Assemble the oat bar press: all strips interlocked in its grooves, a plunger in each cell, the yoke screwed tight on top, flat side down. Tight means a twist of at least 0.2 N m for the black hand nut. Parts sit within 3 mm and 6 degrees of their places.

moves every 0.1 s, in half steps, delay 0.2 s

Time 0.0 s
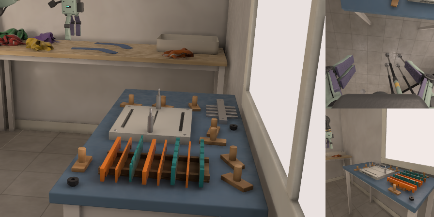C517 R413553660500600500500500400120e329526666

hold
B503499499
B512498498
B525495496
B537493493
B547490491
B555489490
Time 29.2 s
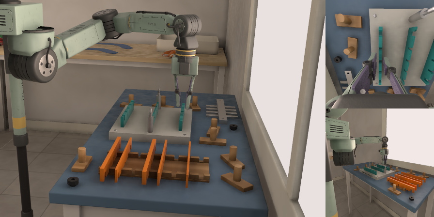C517 R521591576500600500400500509017e452536634

R501500381e563490438
R502500385e560492434
R499500384e558494428
R500500386e553494425
R499500384e551494419
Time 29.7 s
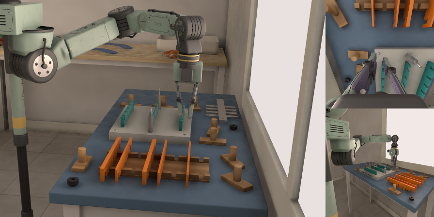C517 R521590545500600501400500509017e469532618

R499500384498498500500e548496413
R500500386e542500412
R502502385e540504406
R500508394e532506411
R499516402e527510417
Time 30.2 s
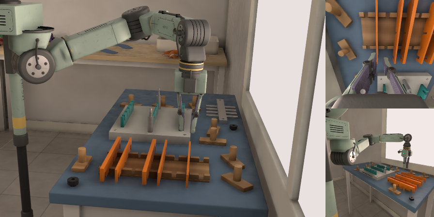C517 R521590513499600500400499508017e483531595

R500524430e517514444
R500526460
R501518486
hold
hold
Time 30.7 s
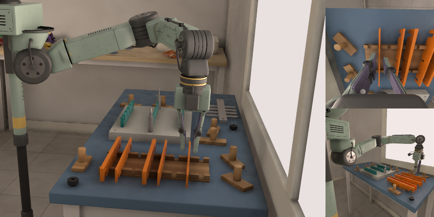C517 R521595491499600500400499508017e490534576

R500500500
R502502500
R500514500
R500528500
R500538500
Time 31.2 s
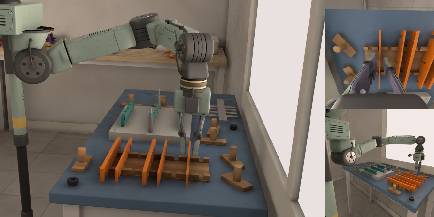C517 R522596491500600500400500508017e490535576

R500544500e504516502
R500536500
R500520500500500500483
hold
hold
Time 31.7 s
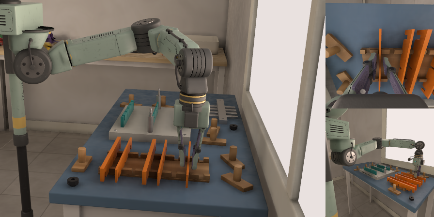C517 R521605491500600500400500508017e491539576

R500500500
hold
hold
hold
hold
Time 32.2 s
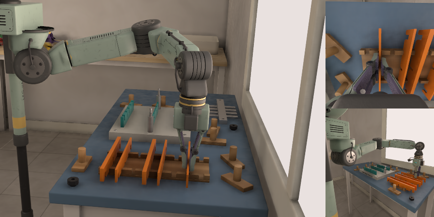C517 R521606491500600500400500508005e491539576

R500496500
R500472502
R501442508500498500500
R495424535500490500500e481456532
R490424567500478500500e471450559
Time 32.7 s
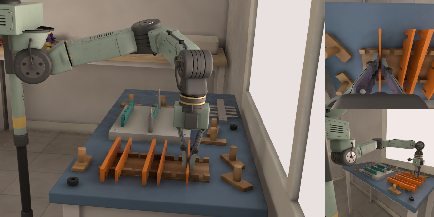C517 R521604491500600500400500508004e491539576

R486442594500466500500e472482585
R486460612500456502500e467500599
R485478618500450502500e457494600
R483486620502446502500e445486599
R483494624502440502500e436484596
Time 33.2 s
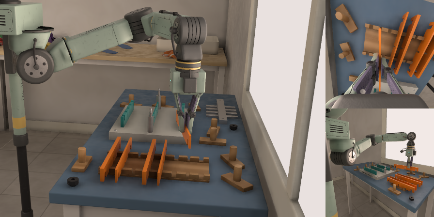C517 R519587510500600499401500484004e484531594

R483500622500440502500e436504592
R483500622500438502500e438524590
R485500622502438502500e431518583
R485502624502438502500e420502575
R483502624502440502500e416496566
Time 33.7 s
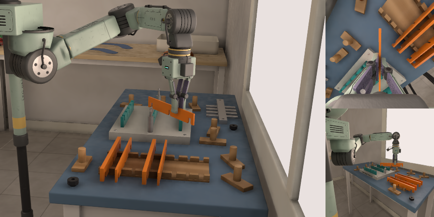C517 R514585543500600499424500435004e467531620

R483500620500444500500e413496558
R483502620500446500500e412498550
R485510618502452502500e418502544
R485518606502460502500e431508534
R491526577500472500500e452510522
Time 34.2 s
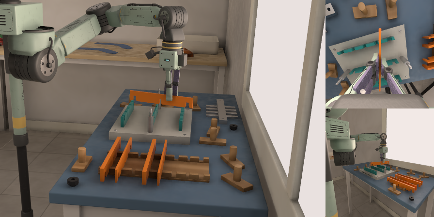C517 R509585576500600499470500405004e443531638

R494530547500486500500e471514515
R498522518502496500500
R500508504
hold
hold
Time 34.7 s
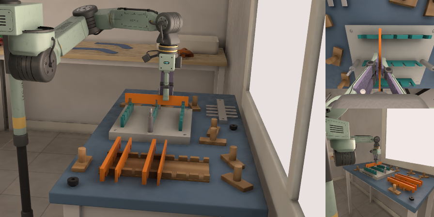C517 R507591594500600500492500400004e431534644

R500480500
R498464500
R488472499
R480492500
R486500499
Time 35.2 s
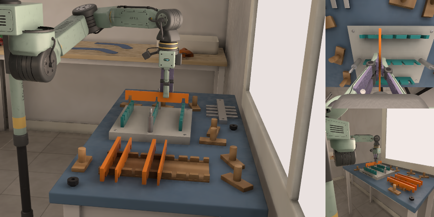C517 R507587594500600500491500400004e430533644

R494500499
hold
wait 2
R500502500
R500504500
R500508500
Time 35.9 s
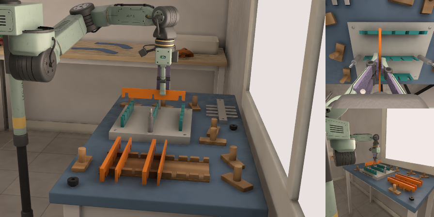C517 R504586594500600500491500400004e429533644

R500510500
R500510500
R500510500
R500510500
R500512500
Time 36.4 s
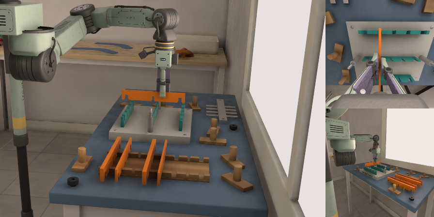C517 R504588594500600500491500400004e429534644

R500512500e500500500
R500512500e498498500
R500510500
R500510500
R500512500
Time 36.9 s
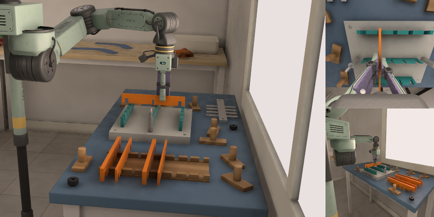C517 R504592594500600500491500400004e429535645

R500512500
R500510500
R500510500
R500512500
R500512500
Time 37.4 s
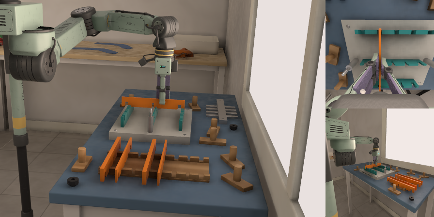C517 R504594594500600500491500400004e429536645

R500508500
hold
hold
R500500500500500500511
hold
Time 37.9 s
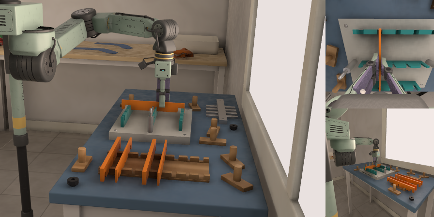C517 R504597594500600500491500400004e430537645

hold
hold
R500500502
R500486502
R500468500
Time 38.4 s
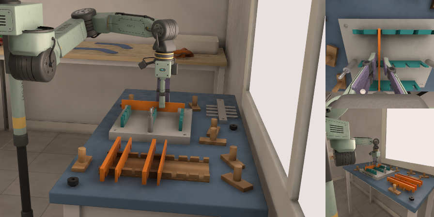C517 R504597594500600500491500400017e430537645

R500454500e497478494
R500448500e497472492
R500452500e497474492
R500462500
R500478500
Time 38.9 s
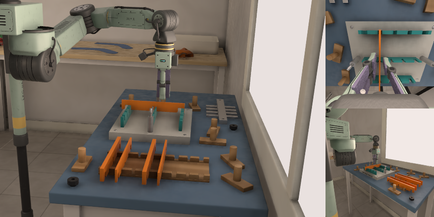C517 R504586594500600500491500400017e429532644

hold
hold
R498488478500506500505
R495476450500516500500
R493480420500528500500e538484480
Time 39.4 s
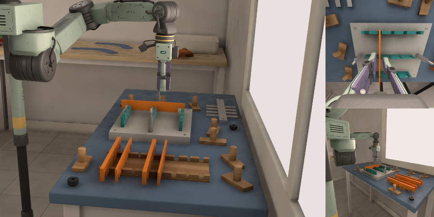C517 R504582594500600500491500400017e429531643

R493490398500538500500e556486473
R492496386500548500500e569492466
R492500384500552500500e575498461
R490500386498554500500e574500457
R490500386498556500500e580502449
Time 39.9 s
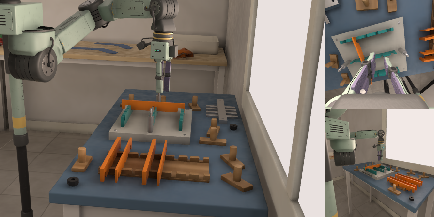C517 R502578572500600500463500407022e441527637

R490500386500558500500e581502440
R492500386500558500500e580504432
R492502386498558500500e576504427
R490504386498558500500e571506421
R490506386498558500500e568508413
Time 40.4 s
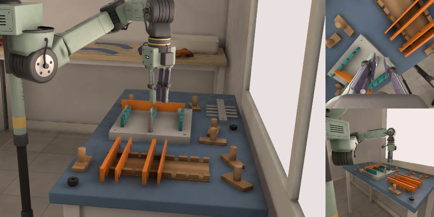C517 R500578541500600501421501439022e463527622

R492512390498552500500e560510414
R492520386498550500500e558514406
R492532392498544500500e550518407
R491548404498536498500
R493558426500526498500
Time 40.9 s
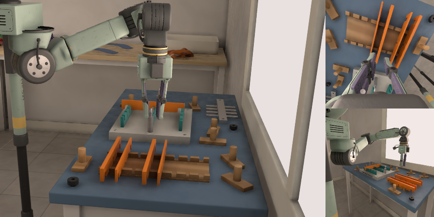C517 R497581510499600500401499486022e481529598

R496556454500516500500
R500544480498506500500
R502524496
R500508502
hold
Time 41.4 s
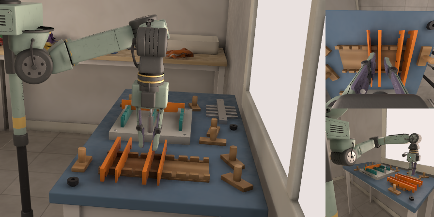C517 R496594493499600501400499508022e489537583

R500500500
R500502500
R500514500
R500528502e502510502
R500540502e502512502
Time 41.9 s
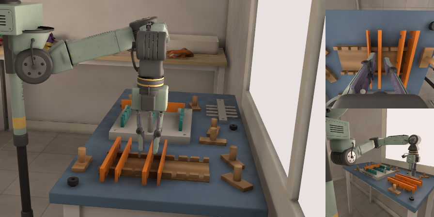C517 R496596493500600500400500508022e489537583

R500544502
R502534500
R500520500500500500478
hold
hold
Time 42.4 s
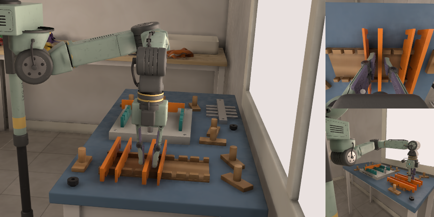C517 R496606493500600500400500508022e490542583

hold
hold
hold
hold
hold
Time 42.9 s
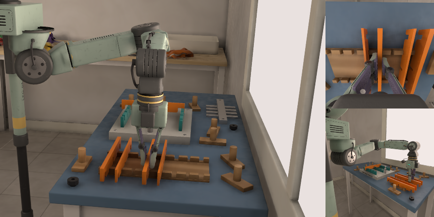C517 R496606493500600500400500508010e490542583

R500496500
R500470502
R503438510500496500500e491468507
R505416532500484500500e480454528
R507410556500470500500e470450549
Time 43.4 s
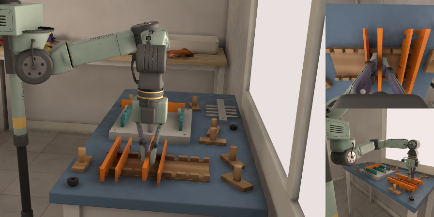C517 R496601493500600500400500508009e490541584

R509426579500456500500e460458570
R513442595502444500500e453464581
R513460597502436502500e449470581
R512472593500432502500e449480575
R510484591500432502500e458510572
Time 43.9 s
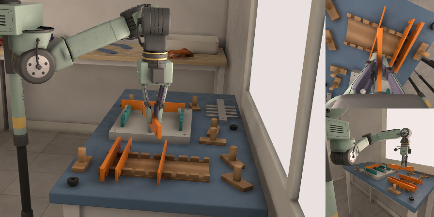C517 R499582512501600499404500470009e481530599

R510488589502434502500e460514566
R512492589502434500500e449500563
R510494587502434500500e443488557
R511496595502432500500e435488558
R513500597500436502500e435490554
